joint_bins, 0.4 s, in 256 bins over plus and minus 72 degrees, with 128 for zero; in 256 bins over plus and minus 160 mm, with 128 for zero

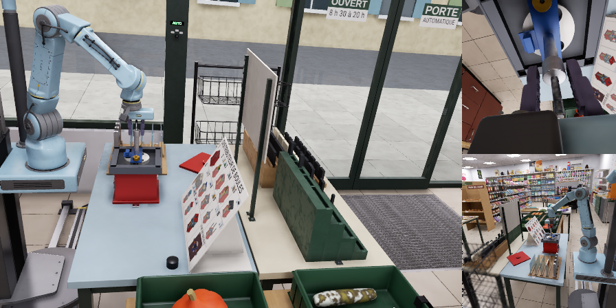R joints 45 9 19 117 -21 63 -129, 399 -184 1057, 0 0 -100, 100 -4 0, 31. Torso joints 502. Base. Camera 433 -1578 1625, 22 88 -42, 98 -20 9

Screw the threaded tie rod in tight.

128 128 128 128 128 128 127 0 128 128 128 128
